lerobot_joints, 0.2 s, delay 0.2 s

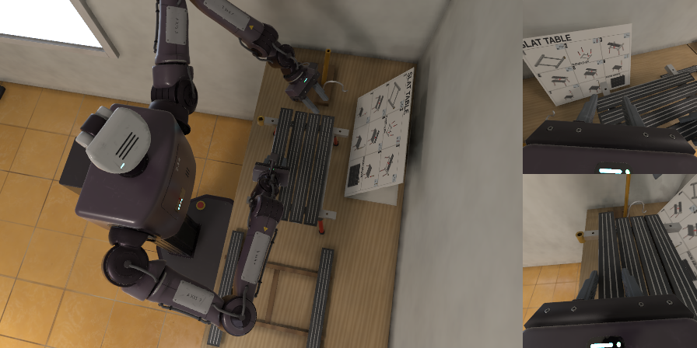R joints 63 15 -89 104 -39 -17 -112, 343 215 234, 0 74 -67, 100 0 0, 43. L joints 22 119 -53 124 -6 9 -88, 453 401 318, 65 -28 -71, -39 -92 1, 45. Torso joints 882. Base. Camera 472 -256 1541, -12 30 -95, 98 20 -6
{"right_j1.pos": 62.7, "right_j2.pos": 15.4, "right_j3.pos": -89.3, "right_j4.pos": 103.8, "right_j5.pos": -39.1, "right_j6.pos": -16.7, "right_j7.pos": -111.9, "right_grip.pos": 39, "left_j1.pos": 21.6, "left_j2.pos": 119.2, "left_j3.pos": -53.1, "left_j4.pos": 124.2, "left_j5.pos": -6.4, "left_j6.pos": 8.8, "left_j7.pos": -87.5, "left_grip.pos": 41, "t1.pos": 881.8, "forward.pos": 0.0, "left.pos": 0.0, "turn_left.pos": 0.0}

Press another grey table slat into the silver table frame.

{"right_j1.pos": 62.1, "right_j2.pos": 13.0, "right_j3.pos": -89.9, "right_j4.pos": 101.2, "right_j5.pos": -38.1, "right_j6.pos": -17.0, "right_j7.pos": -112.7, "right_grip.pos": 30, "left_j1.pos": 21.6, "left_j2.pos": 119.2, "left_j3.pos": -53.0, "left_j4.pos": 124.2, "left_j5.pos": -6.4, "left_j6.pos": 8.7, "left_j7.pos": -87.5, "left_grip.pos": 41, "t1.pos": 881.8, "forward.pos": 0.0, "left.pos": 0.0, "turn_left.pos": 0.0}
